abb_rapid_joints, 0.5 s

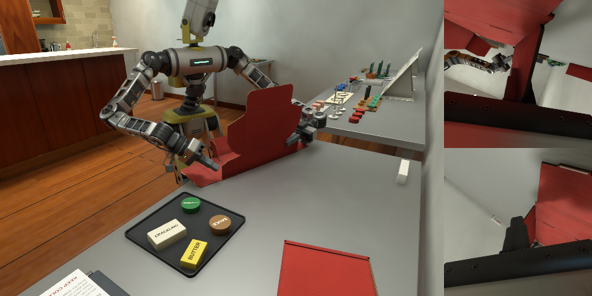R joints 35 47 -39 85 93 -48 78, 556 -201 863, 47 67 -57, -75 -4 -66, 0. L joints 44 29 -35 50 120 -80 88, 542 151 865, 7 -96 -26, 100 8 -5, 3. Torso joints 398. Base. Camera 1248 -604 1301, -77 48 -42, 53 85 -1
T_ROB_R: MoveAbsJ [35.0,47.0,-38.9,85.3,93.2,-48.0,78.1], vmax, fine, tool0;
T_ROB_R: g_MoveTo 0.0;
T_ROB_L: MoveAbsJ [43.6,29.4,-35.4,50.0,120.0,-80.3,87.6], vmax, fine, tool0;
T_ROB_L: g_MoveTo 2.6;
Set_torso [398.4];
Set_base [0.0,0.0,0.0];

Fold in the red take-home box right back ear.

T_ROB_R: MoveAbsJ [39.2,41.9,-43.8,85.1,81.3,-46.2,88.1], vmax, fine, tool0;
T_ROB_L: MoveAbsJ [43.5,29.3,-35.3,50.0,120.1,-80.2,87.3], vmax, fine, tool0;
T_ROB_L: g_MoveTo 0.1;
